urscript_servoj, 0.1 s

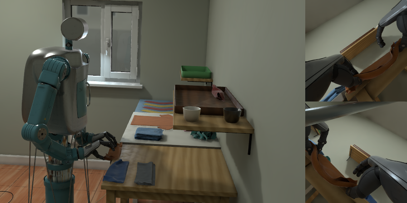R joints -8 27 -61 86 -124 -63 136, 302 -85 21, 85 24 -47, 45 13 88, 44, tips 15 16 124, 21 73 125, 5 76 125. L joints -2 27 -72 86 -112 -68 128, 297 75 9, 82 -21 -53, -51 13 -85, 0, tips 13 -39 125, 17 -52 126, 5 -51 126. Torso joints 325. Base. Camera 626 -1968 710, -5 98 -21, 100 6 4
servoj([-0.1440, 0.4698, -1.0651, 1.5054, -2.1701, -1.1036, 2.3717]) # right
rq_move(139) # right
set_thumb([0.015, 0.016, 0.124]) # right
set_index([0.021, 0.073, 0.125]) # right
set_middle([0.005, 0.076, 0.125]) # right
servoj([-0.0377, 0.4786, -1.2582, 1.5036, -1.9548, -1.1899, 2.2385]) # left
rq_move(255) # left
set_thumb([0.013, -0.039, 0.125]) # left
set_index([0.017, -0.052, 0.126]) # left
set_middle([0.005, -0.051, 0.126]) # left
set_torso([0.325])
set_base([0.000, 0.000, 0.0000])

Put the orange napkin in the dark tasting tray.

servoj([-0.1499, 0.4654, -1.0612, 1.5040, -2.1623, -1.1027, 2.3637]) # right
rq_move(159) # right
set_thumb([0.015, 0.020, 0.124]) # right
set_index([0.021, 0.069, 0.125]) # right
set_middle([0.005, 0.071, 0.125]) # right
set_thumb([0.017, -0.063, 0.116]) # left
set_index([0.020, -0.036, 0.119]) # left
set_middle([0.005, -0.044, 0.122]) # left
